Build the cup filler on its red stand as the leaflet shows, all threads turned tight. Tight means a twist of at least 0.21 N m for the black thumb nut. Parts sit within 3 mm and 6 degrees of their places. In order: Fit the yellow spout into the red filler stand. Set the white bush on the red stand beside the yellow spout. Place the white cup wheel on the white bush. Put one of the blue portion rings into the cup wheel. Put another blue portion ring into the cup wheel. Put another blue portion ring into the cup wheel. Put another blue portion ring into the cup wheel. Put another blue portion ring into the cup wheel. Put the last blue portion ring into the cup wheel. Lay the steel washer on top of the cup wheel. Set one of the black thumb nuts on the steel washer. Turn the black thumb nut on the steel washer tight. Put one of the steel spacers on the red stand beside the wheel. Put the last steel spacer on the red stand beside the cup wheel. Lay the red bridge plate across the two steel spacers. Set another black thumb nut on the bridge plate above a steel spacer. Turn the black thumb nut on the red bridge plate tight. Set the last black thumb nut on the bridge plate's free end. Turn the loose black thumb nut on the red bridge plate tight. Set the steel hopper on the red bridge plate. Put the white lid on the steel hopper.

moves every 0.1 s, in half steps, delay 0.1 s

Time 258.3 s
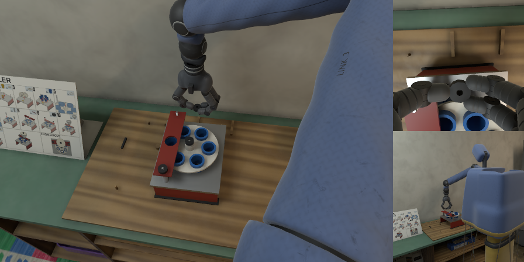C552 R491682415500600501597500476018t500478658i515519660m485518659e566547353

R434478484500458500500
R451502486498466501500
R475512494498480501500
R489508497501492502500
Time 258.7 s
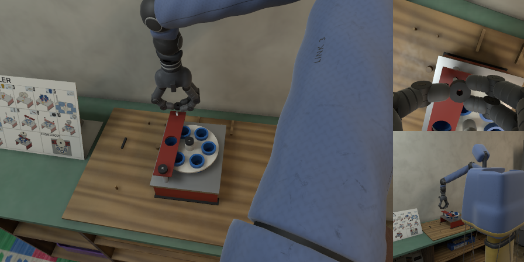C552 R476677412501600501600499507018t500478658i515519660m485518659e557542356

Rt500503500i500497499m500499500e498498501
hold
Rt500503499
R499504498m500498499
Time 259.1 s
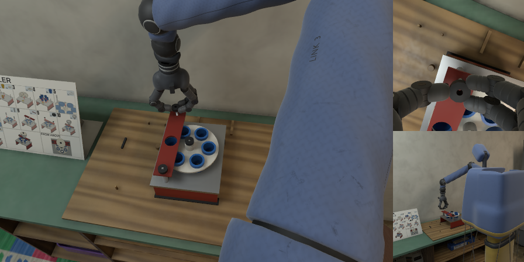C552 R475678412500600501599500511018t500478659i515519660m485518660e556542357

R500508500t500502499
R499512498i500498499
R499512496
R499510496
